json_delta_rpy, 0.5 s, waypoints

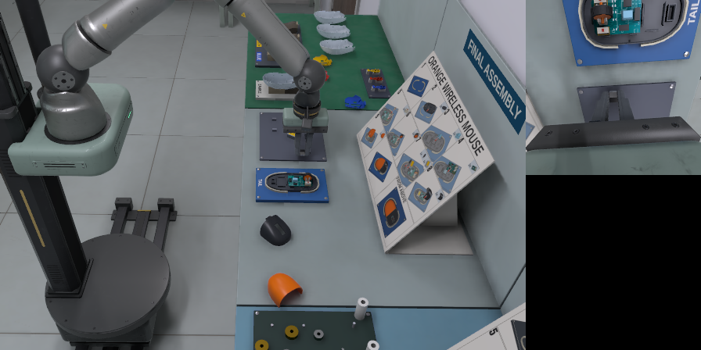R 621 -15 828, 0 0 -100, -100 -2 0, 14. Base. Camera 494 -1045 1648, 2 75 -66, 100 0 2

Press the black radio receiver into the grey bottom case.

{"arm": {"position": {"x": -15.6, "y": 0.6, "z": -5.3}, "rotation": {"roll": 0.0, "pitch": 0.1, "yaw": 0.0}, "grip": 0.11}, "base": {"forward": 0.0, "left": 0.1, "turn_left": 0.0}}
